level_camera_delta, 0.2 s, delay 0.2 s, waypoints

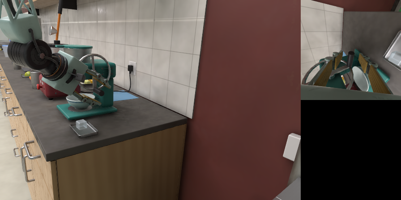R -197 246 868, 41 52 75, -44 83 -34, 70. Camera 372, 2 29 96, 100 -6 0

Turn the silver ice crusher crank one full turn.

R490485476500500500500
